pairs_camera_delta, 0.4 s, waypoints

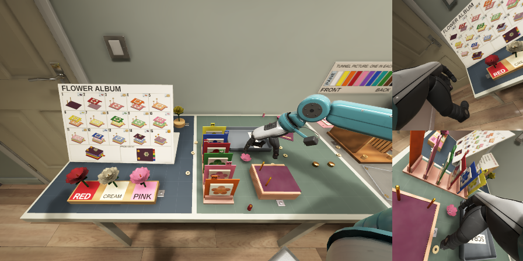R 241 83 531, 10 80 59, -89 -19 41, 62, tips 15 -5 124, 15 100 125, 6 44 74. L -466 128 248, 0 77 64, 26 62 -74, 38, tips 15 -11 114, 15 -83 115, 6 -43 74. Base. Head -28 40. Camera 460, 0 -77 -64

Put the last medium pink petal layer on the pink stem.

R: position x=-42 y=+1 z=+12 rotation rx=+2.2 ry=+1.2 rz=+4.8 grip=-28 thumb thumb_x=+1 thumb_y=+20 thumb_z=-18 index index_x=+1 index_y=-22 index_z=-17 middle middle_x=+0 middle_y=+0 middle_z=+0 | L: position x=+0 y=+0 z=+0 grip=-1 thumb thumb_x=+0 thumb_y=+0 thumb_z=+0 index index_x=+0 index_y=+0 index_z=+0 middle middle_x=+0 middle_y=+0 middle_z=-1 | base forward=+0 left=+0 turn_left=+0.0
